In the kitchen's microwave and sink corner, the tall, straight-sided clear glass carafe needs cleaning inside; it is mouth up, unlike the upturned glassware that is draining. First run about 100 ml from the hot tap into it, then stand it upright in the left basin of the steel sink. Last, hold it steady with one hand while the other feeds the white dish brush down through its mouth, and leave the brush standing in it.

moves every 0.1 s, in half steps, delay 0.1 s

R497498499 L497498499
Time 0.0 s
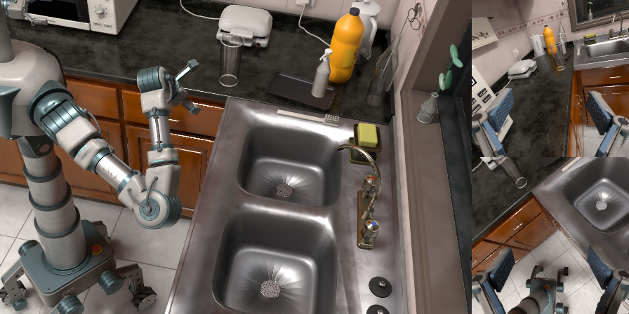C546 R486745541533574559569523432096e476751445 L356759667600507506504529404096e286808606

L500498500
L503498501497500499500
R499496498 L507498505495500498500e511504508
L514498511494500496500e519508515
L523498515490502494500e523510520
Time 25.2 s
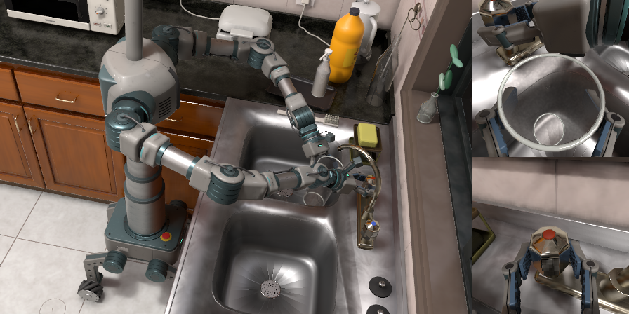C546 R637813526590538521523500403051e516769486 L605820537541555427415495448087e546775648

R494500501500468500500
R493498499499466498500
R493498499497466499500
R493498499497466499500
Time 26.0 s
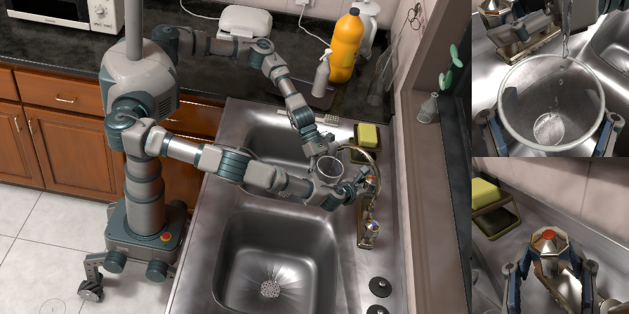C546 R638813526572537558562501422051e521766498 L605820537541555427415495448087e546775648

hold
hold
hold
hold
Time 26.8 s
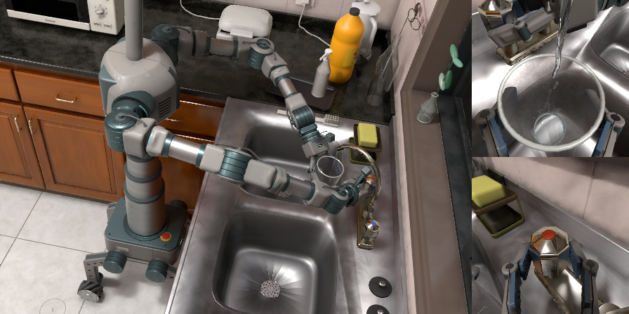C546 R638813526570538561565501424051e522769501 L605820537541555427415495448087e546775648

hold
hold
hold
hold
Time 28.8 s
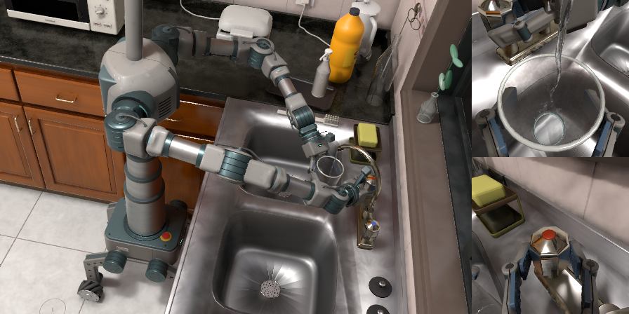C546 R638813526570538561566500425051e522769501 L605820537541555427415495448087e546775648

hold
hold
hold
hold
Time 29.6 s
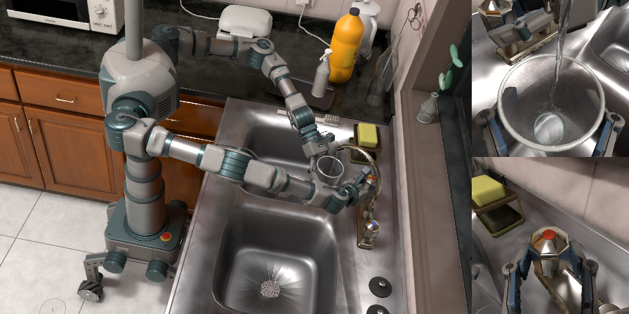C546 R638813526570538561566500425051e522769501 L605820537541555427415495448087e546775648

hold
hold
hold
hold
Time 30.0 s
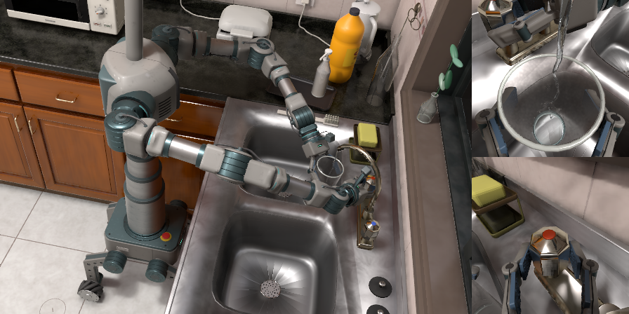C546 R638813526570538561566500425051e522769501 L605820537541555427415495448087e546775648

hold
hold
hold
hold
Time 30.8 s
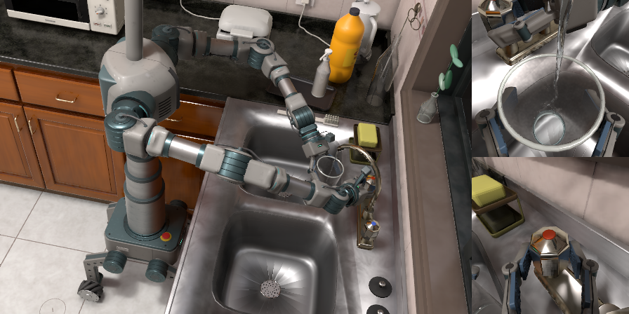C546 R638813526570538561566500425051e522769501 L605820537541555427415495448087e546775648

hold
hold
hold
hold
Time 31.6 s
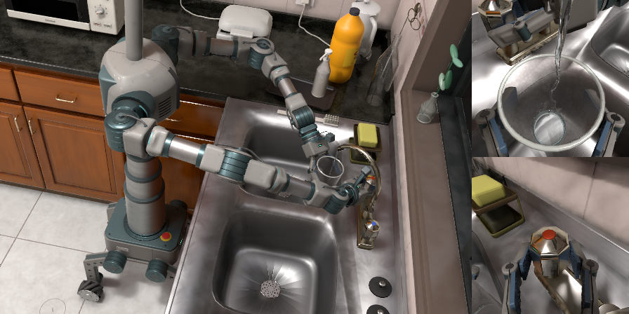C546 R638813526570538561566500425051e522769501 L605820537541555427415495448087e546775648

R491502500500508500500e498504487
R489502501500516500500e491486469
R491502500500524500500e486480464
R492500502498530501500e483478466
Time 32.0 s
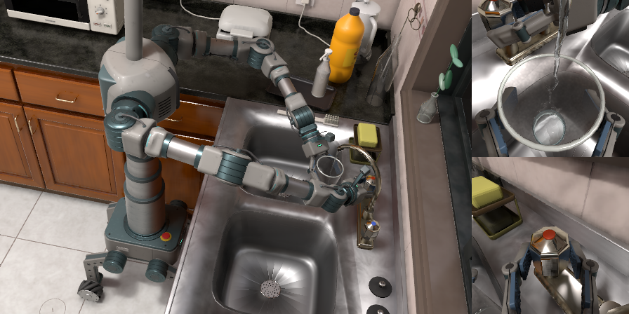C546 R638813526575537555560500420051e520765494 L604820537541555427415495448087e546775648

R492500502499534503500
R492500502499536503500
R492500502501536502500
R492500502501534502500
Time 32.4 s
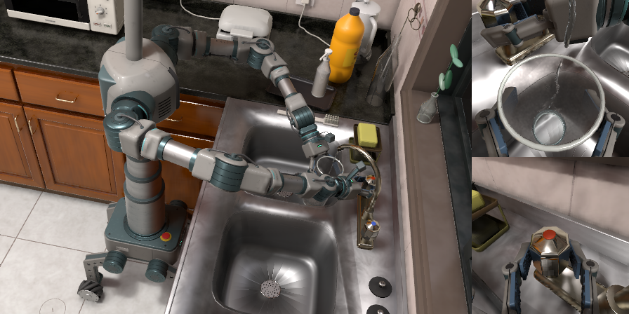C546 R637813526586537534537500407051e517765487 L604820537541555427415495448087e546775648

R492500502501528502500
R492500502501520502500e499532503 L495494503
R491500500500510500500e505524506
R491500500500506500500
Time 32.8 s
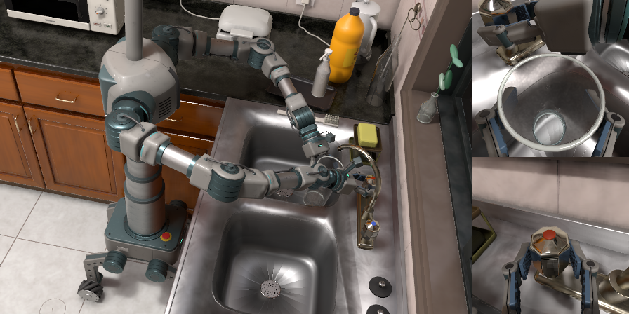C546 R637813526591537519521500402051e516771486 L605820537541555427415495448087e546775648

hold
hold
R496496500500500500500
hold
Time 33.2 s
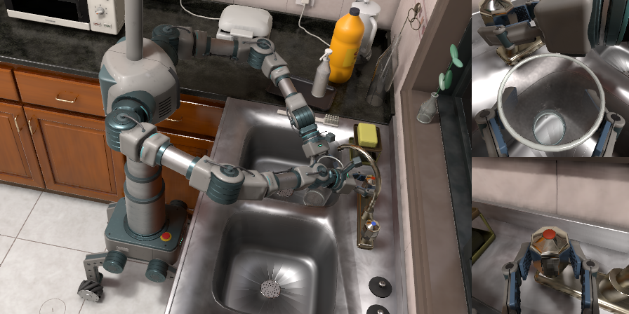C546 R637813526591537519521500402051e516771486 L605820537541555427415495448087e546775648

hold
hold
hold
hold
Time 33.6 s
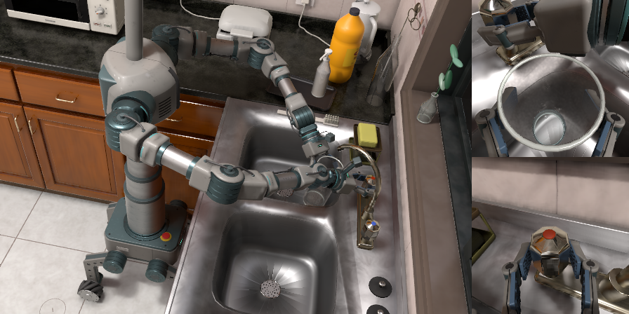C546 R637813526591537519521500402051e516771486 L605820537541555427415495448087e546775648

hold
hold
R496496500500500500525
hold
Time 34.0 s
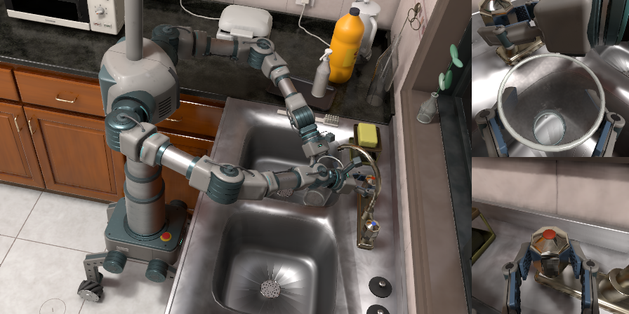C546 R637813526591537519521500402051e516771486 L605820537541555427415495448087e546775648

hold
hold
hold
R489496501500502500500 L492496502
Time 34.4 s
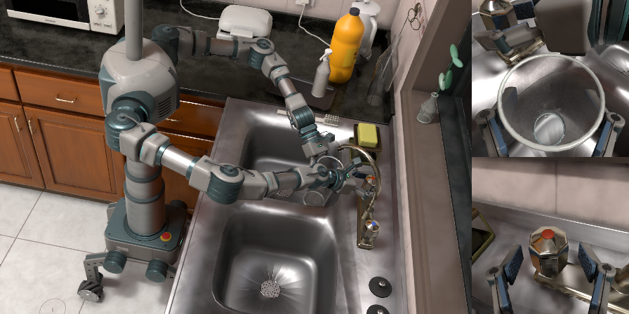C546 R637813526591537519521500402076e516771486 L605820537541555427415495448087e546775648

R481496498 L487498505
R467494492501502502500 L479502506499502498500
R454488485 L470506506498504496500
R442482478 L463510507498504496500
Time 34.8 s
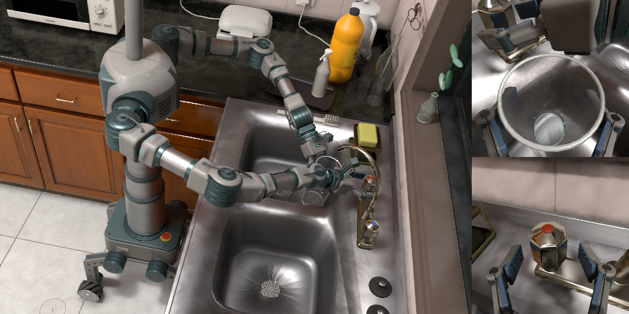C546 R633812524591538518519500402076e512770479 L602821538541554427414496449087e545777651

R431480470 L457514508497502495500
R422478461 L454516510499504494500
R419478456 L454514510497504495500
R415480456498496501500 L457514508497504495500
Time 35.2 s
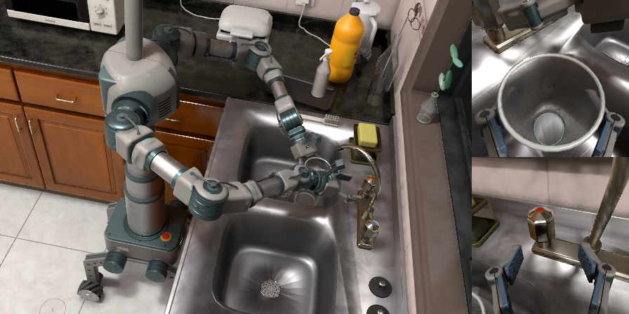C546 R620809518591538518519500402076e503769468 L595824539542551425413499451087e544782655

R412484459498492501500 L464514509497502495500e491526513
R416486466499490503500 L472512507498502496500
R423490476499486503500 L480512505
R439494486499486503500 L487510505500502500500
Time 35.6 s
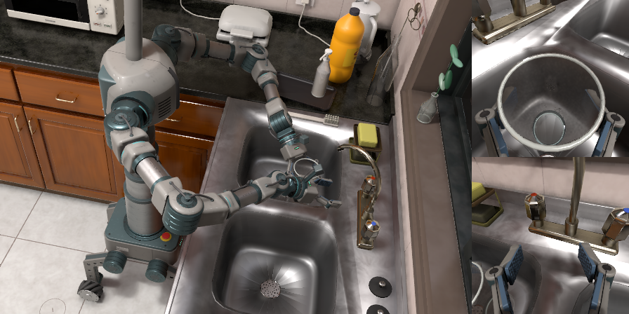C546 R599806508589539522524500403076e484765453 L587828541542548423412501452087e541790660

R459496494501488502500 L493508504
R478496500501492502500 L497506504
R490498503
R497498504
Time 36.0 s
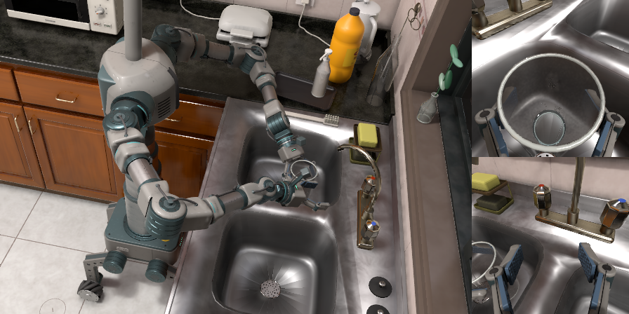C546 R592805507587539529531501405076e479763450 L586830541542548423412501453087e541791660

L499504503
hold
hold
hold
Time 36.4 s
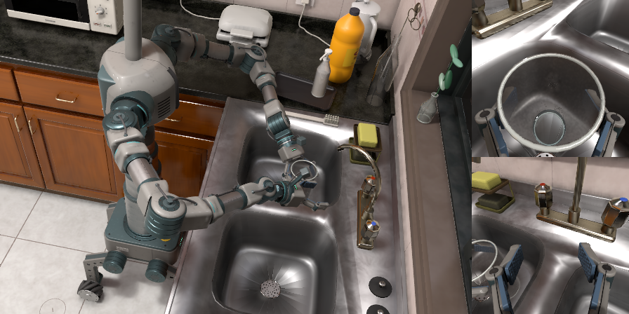C546 R592806507587540529531501405076e479763450 L586830541541548423412500453087e541791660

hold
R502498504
hold
hold
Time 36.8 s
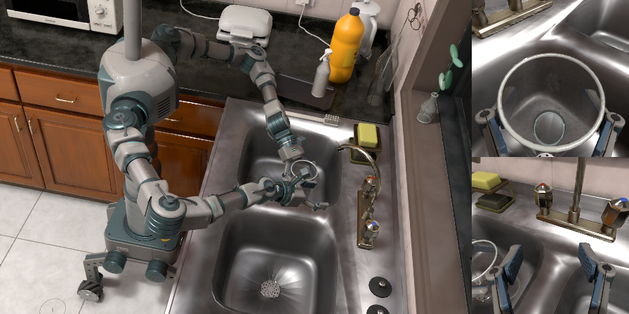C546 R592806507587540529531501405076e479763450 L586830541541548423412500453087e541791660

R499496503
hold
hold
L499496503500500500500
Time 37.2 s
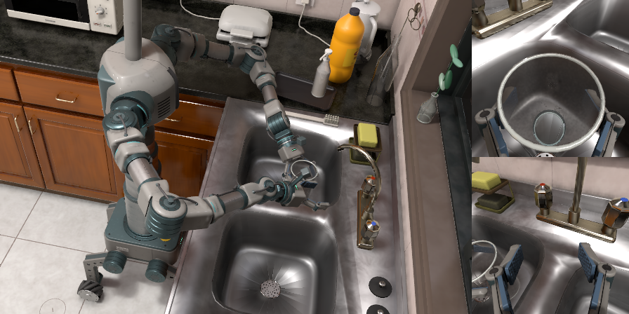C546 R592806507587540529531501405076e479763450 L586830541541548423412500453087e541791660

hold
hold
L496496502
hold
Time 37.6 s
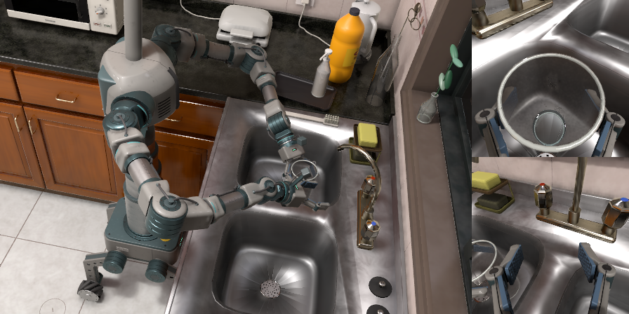C546 R592806507587540529531501405076e479763450 L586830541541548423412500453087e541791660

L496498502500500500510
hold
hold
hold
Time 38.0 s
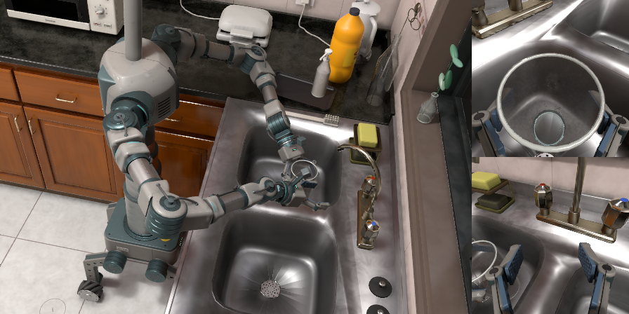C546 R592806507587540529531501405076e479763450 L586830541541548423412500453096e541791660

L497496504
L494496510
L489494519501500497500
L483484529
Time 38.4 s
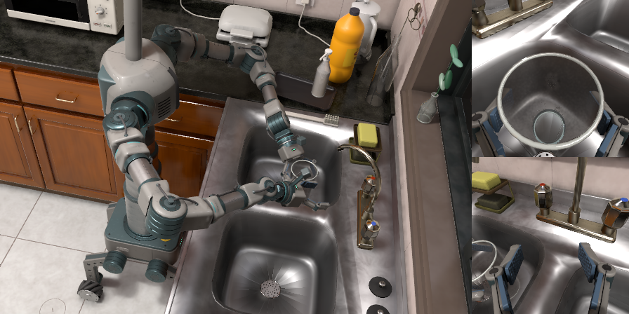C546 R592806507587540529531501405076e479763450 L585830542542548423412501453096e540791662

R497496504 L478470540
R494496505 L472456550501498502500
R488498508498498501510 L467450559e489466555
R480502514498494501500 L469452567503494505500e487462558
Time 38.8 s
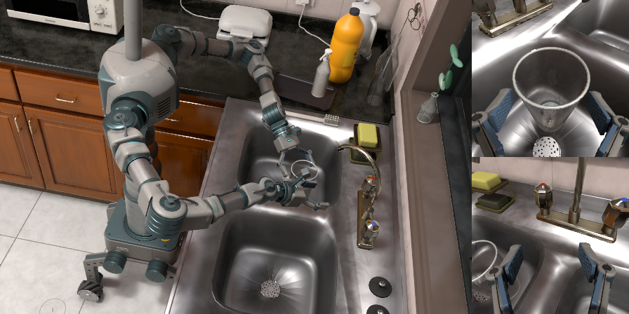C546 R592806507587540529532501405076e479763450 L580823551543548424412501452096e538787673

R472504521500492500500 L474458573506486508493e483466556
R463510528500490500500 L479470578508480512500e481472550
R455510531498488501500 L483480582510476515485e479474547
R452510533498486501500 L485490586512472519500e480472544
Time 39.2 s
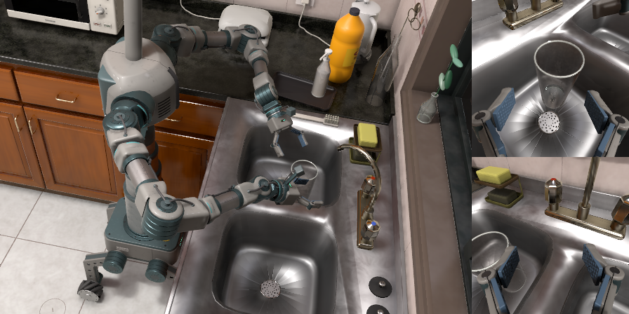C546 R586808511585540534537500407086e476764449 L576816565547554430417499444090e534782683

R451510536498486501510 L486492588512470519492
R451512536499486503500 L486494588514470520500
R455512534499486503500 L488492587514470520491
R459512534498486501500 L486492588514468520500
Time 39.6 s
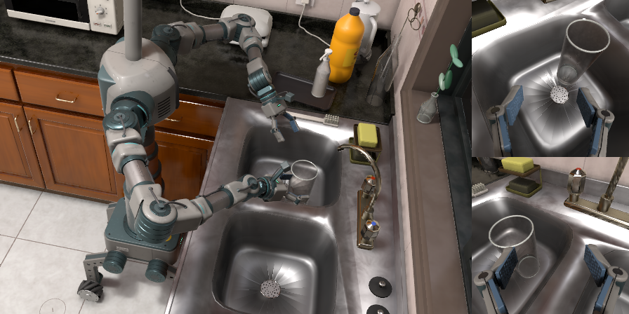C546 R575811519580542543547500412096e472765447 L573814586552568448433495426072e528776694

R465514538500490500500 L484492589513468518491
R478516540500494500500 L484492589513470518500e475474531
R489516541500496500500 L486492588513470521492e476474528
R497516538 L486492588513468521500e476476528
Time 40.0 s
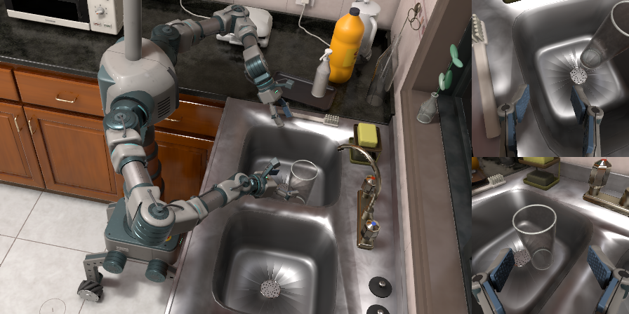C546 R569814526578542547552500415096e472767447 L570813602553577465450495414059e523772700

R500514531501498502500 L487494585513470518492
R501506524 L487492576513474516500
R501504515500500500500 L488494564510476515500
L489496546508482512500
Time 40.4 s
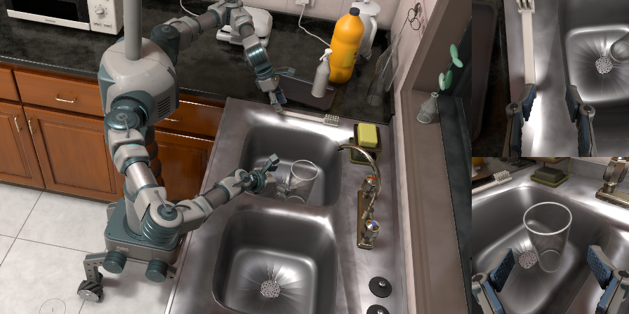C546 R569818533576542549554500416096e477771449 L567812622547587485472498404044e516768707

R498498501 L494496528505490506500
L497494513504496503500
L497496504
hold
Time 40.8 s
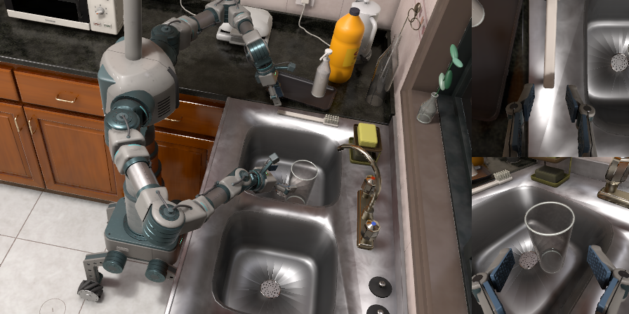C546 R569818534577542548553500415096e477771449 L567812627544589491478501402044e515767708

hold
hold
hold
R497498499 L500496500
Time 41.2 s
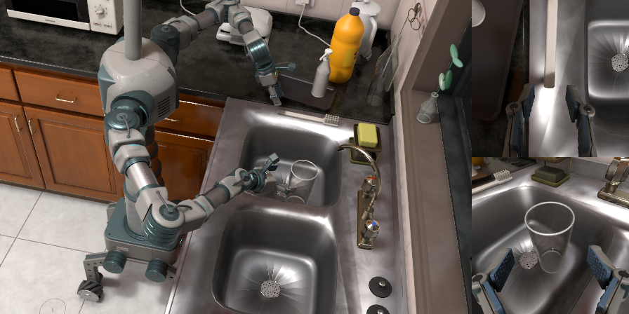C546 R569818534577542548554500416096e477771449 L567812627544590491478501402044e515767708

R496498497 L502498499
hold
hold
hold
